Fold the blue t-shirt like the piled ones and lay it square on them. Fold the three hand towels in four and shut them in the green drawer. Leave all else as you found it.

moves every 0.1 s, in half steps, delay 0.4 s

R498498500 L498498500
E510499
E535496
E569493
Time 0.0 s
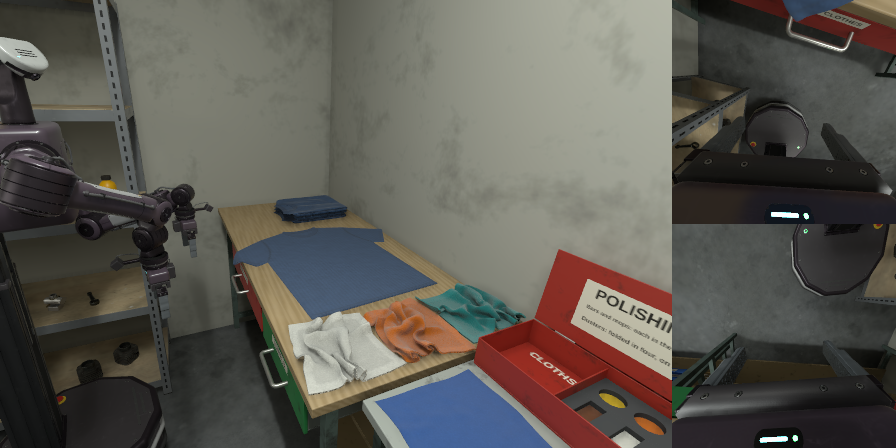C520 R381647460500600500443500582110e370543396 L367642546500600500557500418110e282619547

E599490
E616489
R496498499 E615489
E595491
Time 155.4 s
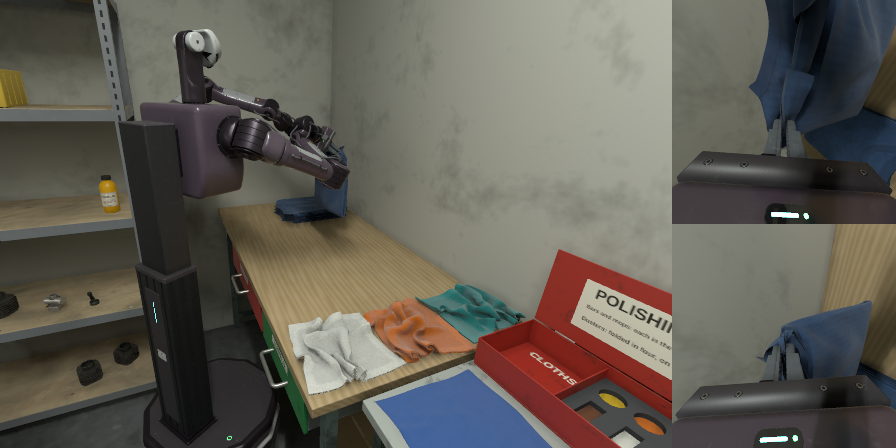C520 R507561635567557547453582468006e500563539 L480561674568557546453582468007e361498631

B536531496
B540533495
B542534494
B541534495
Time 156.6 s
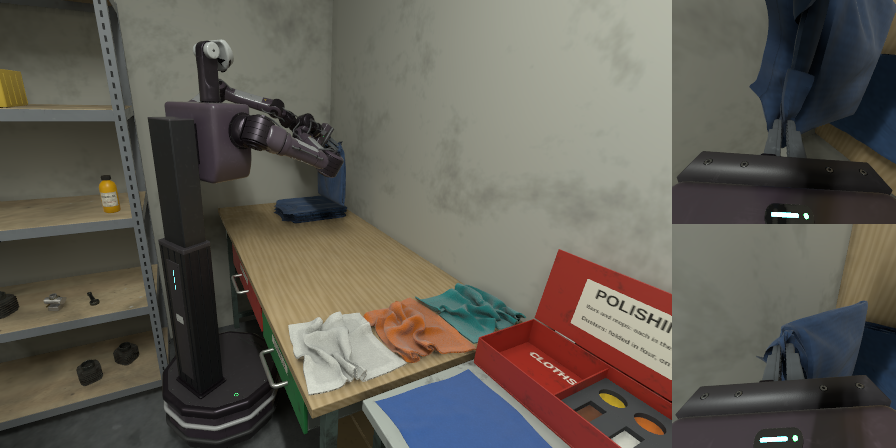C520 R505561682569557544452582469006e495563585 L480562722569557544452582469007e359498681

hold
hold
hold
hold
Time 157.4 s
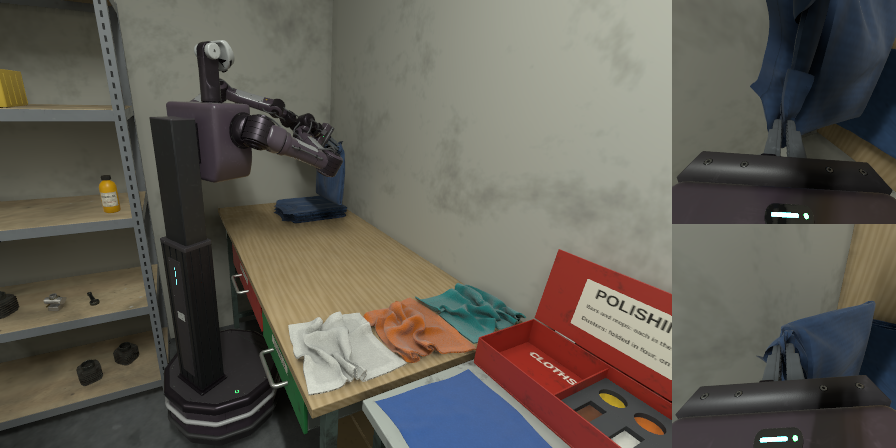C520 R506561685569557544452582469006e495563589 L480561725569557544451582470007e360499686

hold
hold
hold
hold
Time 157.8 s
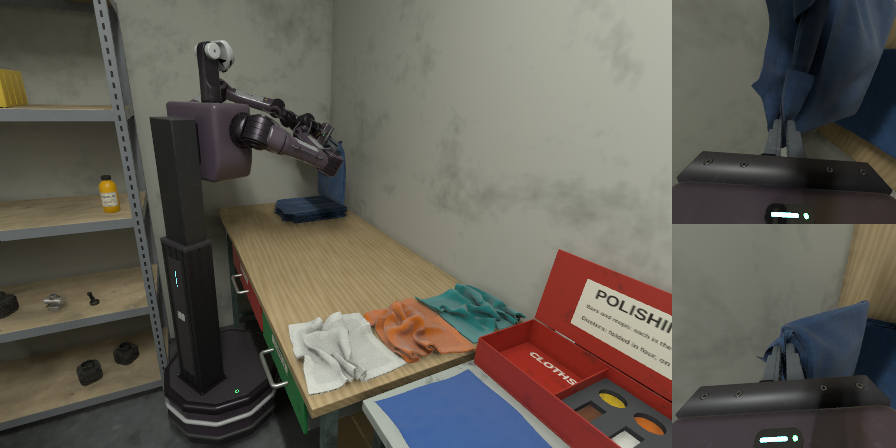C520 R505561684569557544452582469006e495563589 L480561724569557544452582470007e359498686

hold
hold
hold
hold
hold
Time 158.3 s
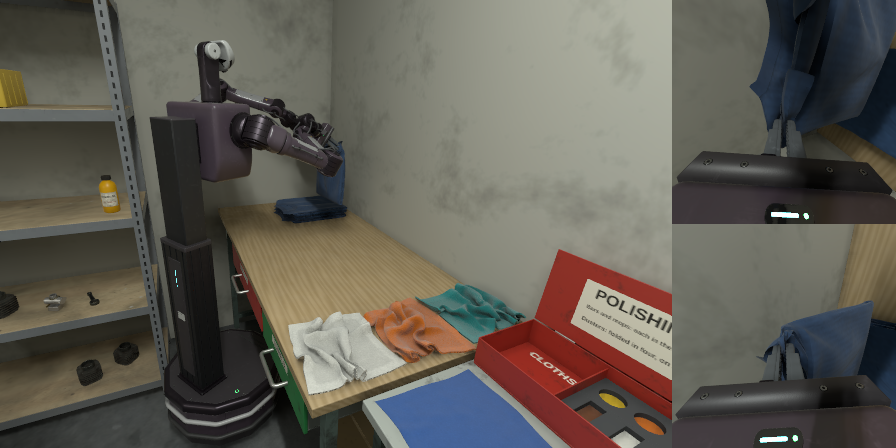C520 R505561685569557544452582469006e495563589 L480561725569557544452582470007e359498686

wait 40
R498498501 L498498501
R499498506 L500498507
R500498510502502499500 L502498513502502499500
R503498515 L504498519
R505496521500502497500 L508498524502502499500
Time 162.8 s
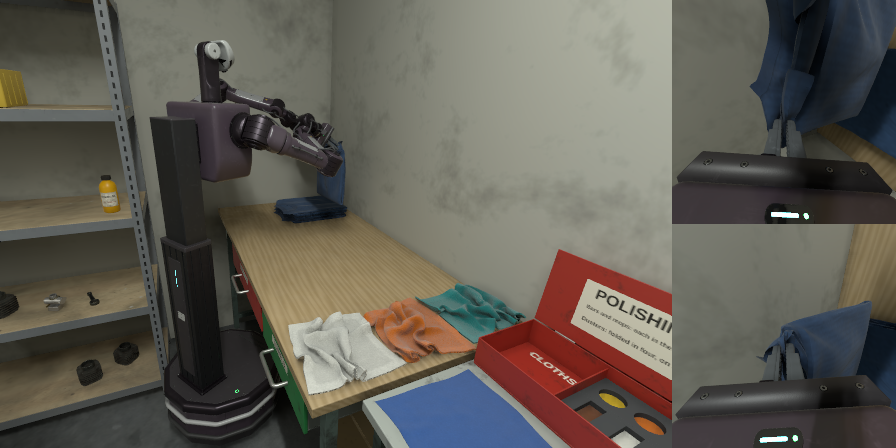C520 R505561685569557544452582469006e495563589 L480561725569557544452582470007e359498686

R505498524502504496500 L510498527502504496500
R506498525 L510498527502504496500
R506498525502502496500 L508498529502502496500
R507498522502504496500 L512496526503502498500e516530508
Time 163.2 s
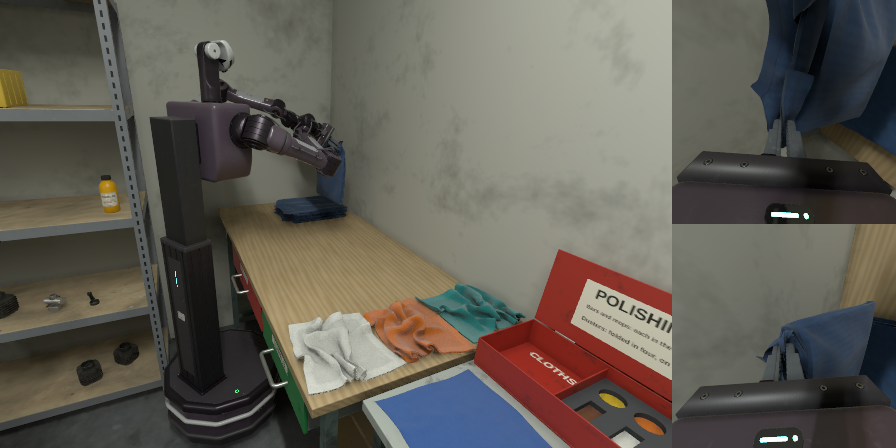C520 R506561687570557544452582470006e493563591 L481561728570557543452582470007e360500686

R508498521 L512498523503504498500
R509498523503502498500 L513498525502504496500
R510500520502504496500 L513498525
R510500520 L514500522503502498500
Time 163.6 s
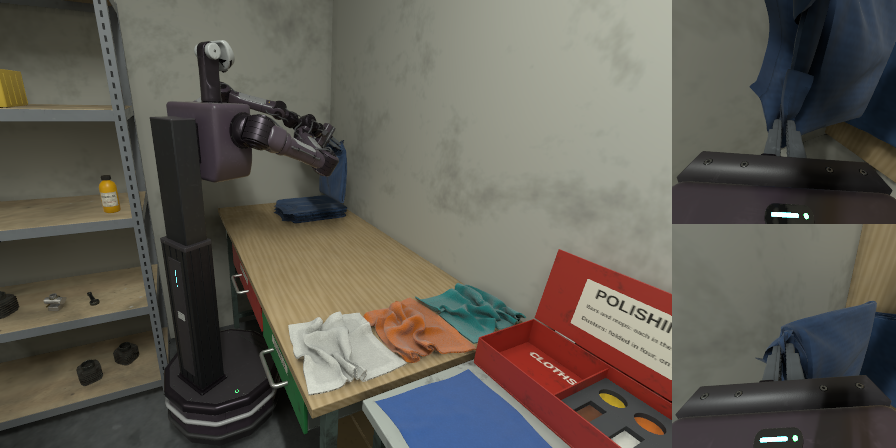C520 R508561693572555543453584472006e490564596 L484561734572555542453584472007e362503687

R511500519503502498500 L515498521502504496500
R510502517503502498500 L515500521502504496500
R513500518502504496500 L515500521
R513504518502504496500 L516504518503502498500
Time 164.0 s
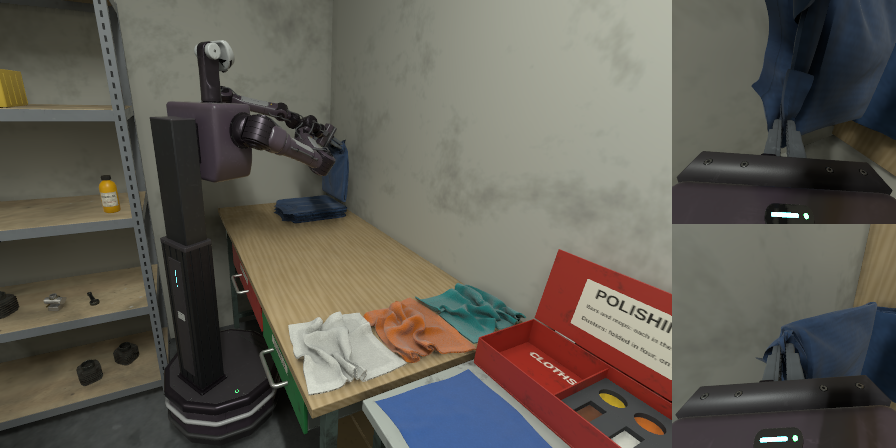C520 R510562699574553541454585474006e487564600 L487562741574553541454585474007e364507689

R512506516502502496500 L517508520502502496500
R513510515502502496500 L517510517502504496500
R513510515502502496500 L515510517504502495500
R511510512502502496500 L515510514502502496500
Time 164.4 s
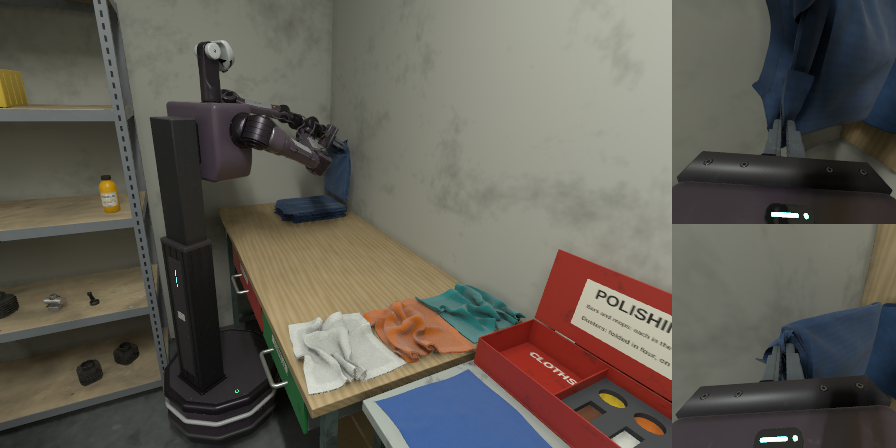C520 R513562704576551540455586476006e483565604 L491562746576551540455586476007e369511688

R509510509 L511508512503502498500
R506506505 L509504506
R504502502502500499500 L504504502502500499500
R500498497
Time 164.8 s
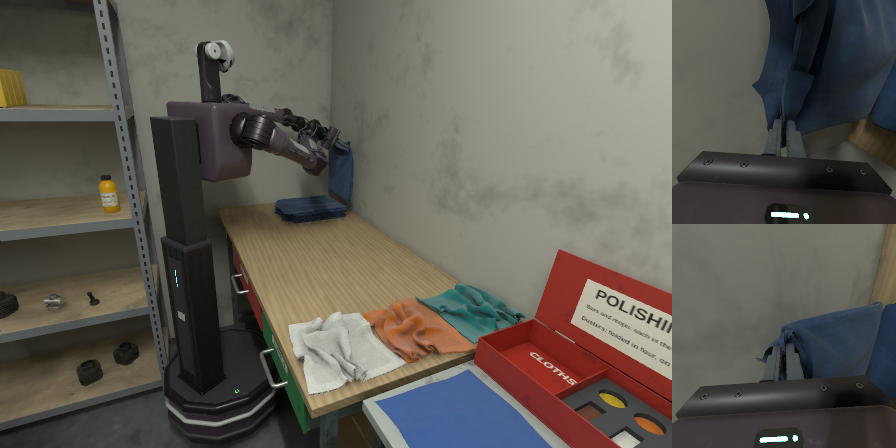C520 R517565708578548539457587478006e480566606 L495565751578548540457588478007e373516688

hold
hold
hold
hold
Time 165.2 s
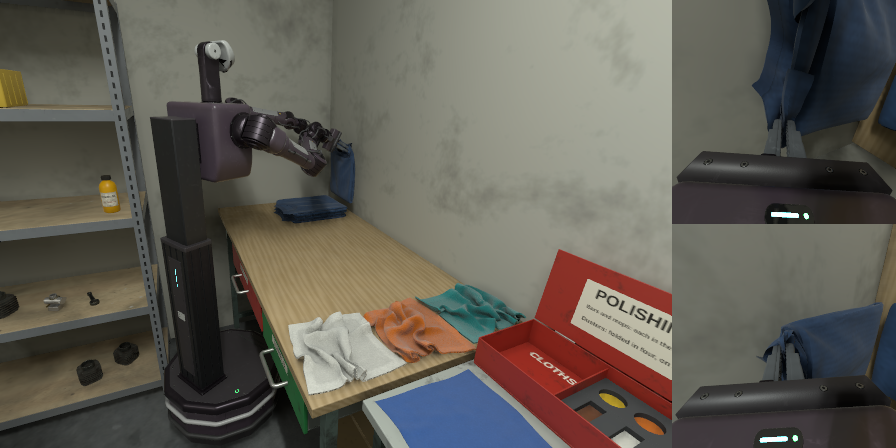C520 R519567711579547539458588479006e478567607 L498567753579547539458588479007e377520687

hold
R499498496
R501498494
hold
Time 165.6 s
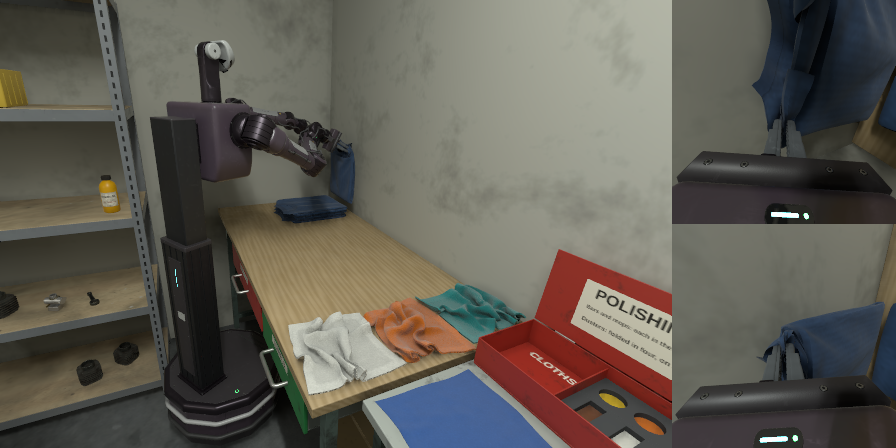C520 R519567711579547540458588479006e478567607 L498567753579547539458588479007e377520687

hold
hold
hold
hold
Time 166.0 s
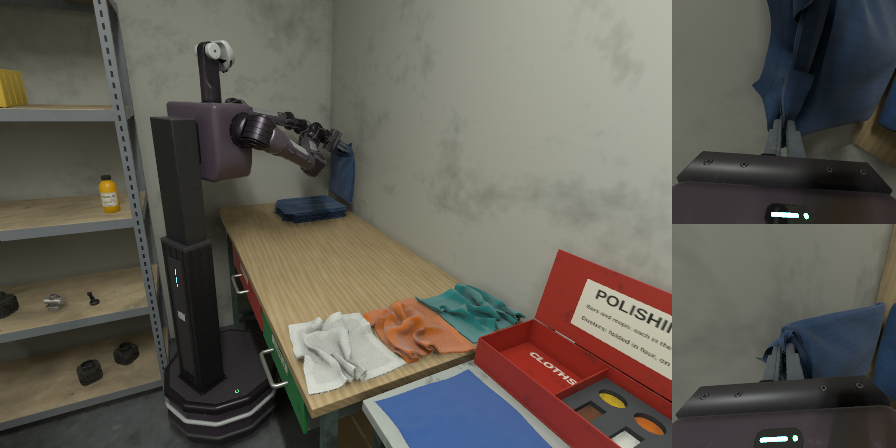C520 R519567710579547540458588479006e478567607 L498567753579547539458588479007e377520687

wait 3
R498498497 L495500496
R495502496e485504511 L493502498
R489506495500502500500 L489506495500500500500
R486512495 L486512495498500501500
R484516495498500501500 L484516495
R482520493498500504500 L481520491500500503500
R479522491 L477524489498500504500
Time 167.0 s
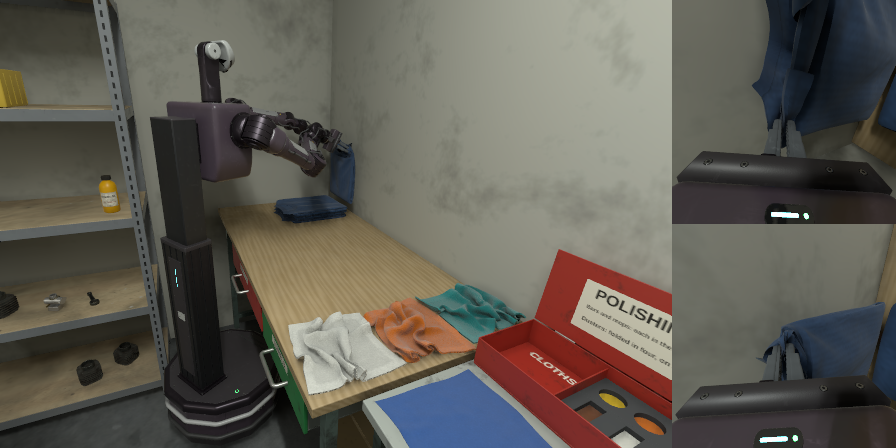C520 R519567710579547540458588479006e477567607 L497567753579547539458588479007e377520687

R476524488498502504500 L476526491498500504500
R475526486498502504500 L475528489498500504500e495506504
R473526487498500504500 L474528484499502506500e495502504
R472530486498500504500 L471528484499502506500e489504505
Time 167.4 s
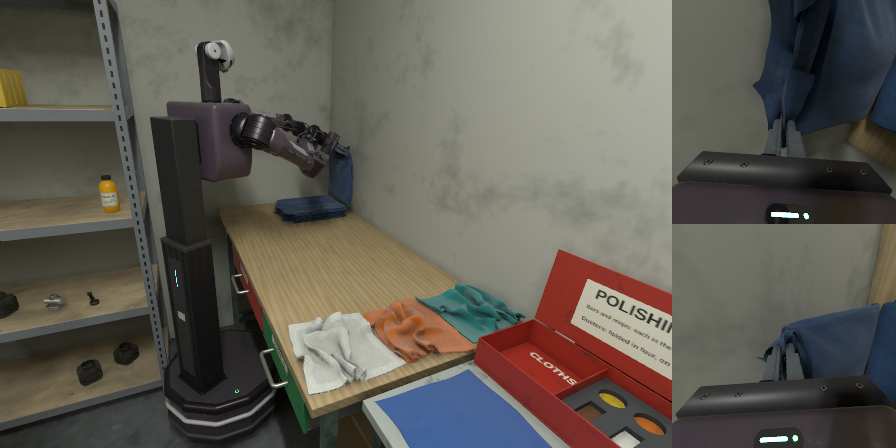C520 R516571710578549539456587478006e476568607 L494571753578549539457587478007e374520688

R473528483499500506500 L471528484499500506500e489506505
R471528481498500507500 L471530484498500504500e489508505
R471528481496500505500 L471528484498500504500
R473528483498500504500 L470528482498500507500
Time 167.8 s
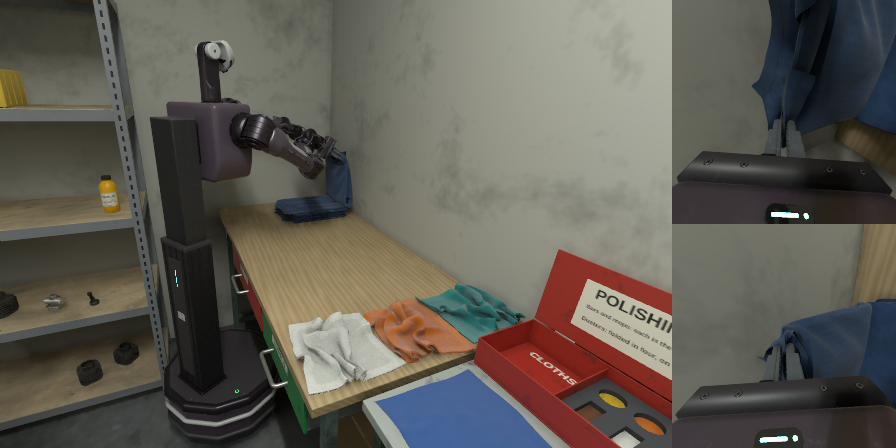C520 R511578708577552537454586477006e476570606 L489578751577552538454585477007e370520690

R473526483498500504500 L470528482e483520510
R471526481498502504500 L471528484498500504500e483524510
R470528482496502505500 L471530484498500507500
R471528484498500507500 L473528483
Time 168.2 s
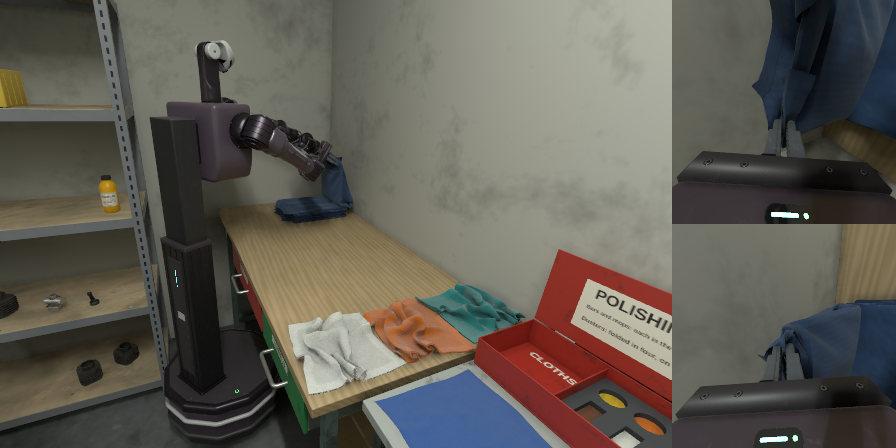C520 R505585705575556537450583475006e476572604 L483584748575555537451583475007e365520692

R473528483 L473528483498500504500
R471528481498500504500 L473528483498500504500
R473526483498500504500 L473528483498500504500
R474528484498500504500 L473530483498502504500
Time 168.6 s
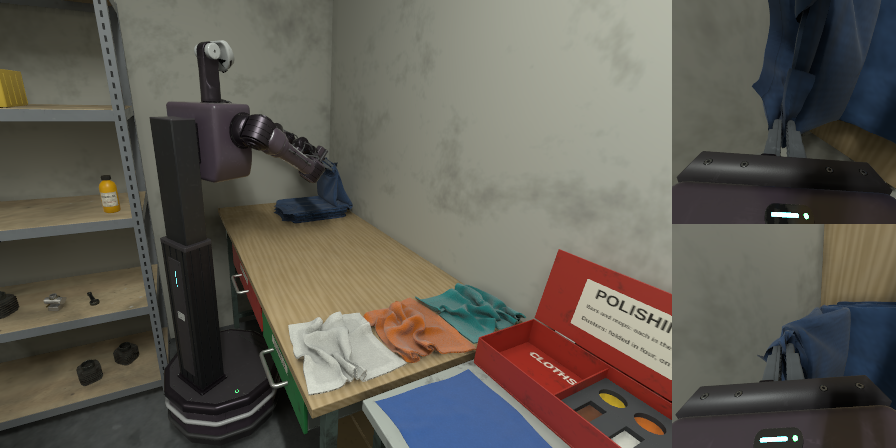C520 R499591702573559535447581474006e477573603 L477591745572559536447581474007e360522693

R473528483498500504500 L472530486498502504500e486520505
R471528484498500504500 L472528486499500506500e486522505
R471528484498500504500 L473528483499500506500
R473528483498500504500 L473528483498500504500
